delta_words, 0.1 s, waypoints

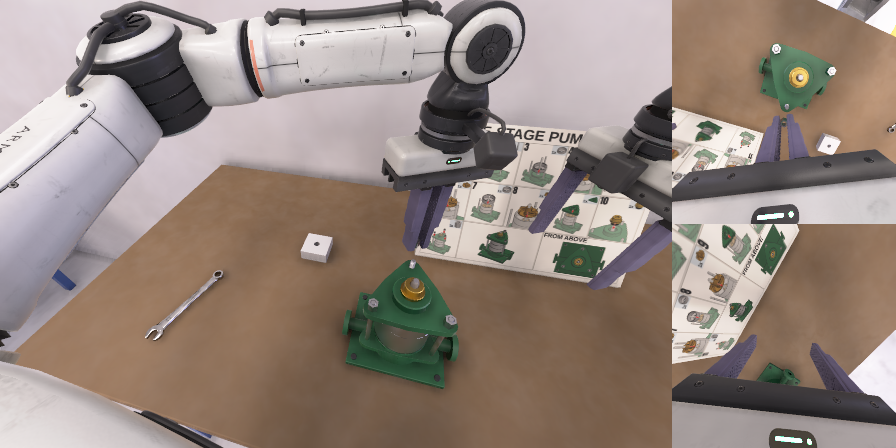R 349 300 267, -1 100 0, 22 0 -98, 100. L 126 300 291, 0 100 0, -97 0 -24, 12. Base. Head 21 43. Camera 480, 0 68 74, 100 0 0

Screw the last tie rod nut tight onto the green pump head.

R right 0 ccw 1 L left 2 up 4 near 18 ccw 28 close 12 B500500500 E499500
